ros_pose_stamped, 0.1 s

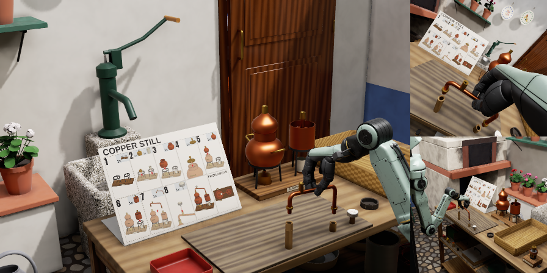R 302 391 1015, 2 21 -98, 64 75 17, 6, tips 19 43 148, 31 68 150, 9 68 150, -13 51 68. Base. Camera -1153 192 1706, 88 32 -34, 33 -94 -3
pose: {position: {x: 0.3017, y: 0.3914, z: 1.0149}, orientation: {x: -0.338, y: -0.935, z: -0.103, w: 0.027}}
gripper: {position: 0.0060}
thumb: {thumb_x: 0.0193, thumb_y: 0.0428, thumb_z: 0.1481}
index: {index_x: 0.0306, index_y: 0.0679, index_z: 0.1498}
middle: {middle_x: 0.0085, middle_y: 0.0679, middle_z: 0.1496}
ring: {ring_x: -0.0134, ring_y: 0.0506, ring_z: 0.0676}
base: {forward: 0.0000, left: 0.0000, turn_left: 0.000}

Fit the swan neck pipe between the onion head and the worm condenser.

pose: {position: {x: 0.3066, y: 0.3926, z: 1.0188}, orientation: {x: -0.338, y: -0.935, z: -0.103, w: 0.027}}
gripper: {position: 0.0000}
thumb: {thumb_x: 0.0223, thumb_y: 0.0692, thumb_z: 0.1376}
index: {index_x: 0.0279, index_y: 0.0555, index_z: 0.1451}
middle: {middle_x: 0.0073, middle_y: 0.0553, middle_z: 0.1432}
ring: {ring_x: -0.0133, ring_y: 0.0507, ring_z: 0.0674}
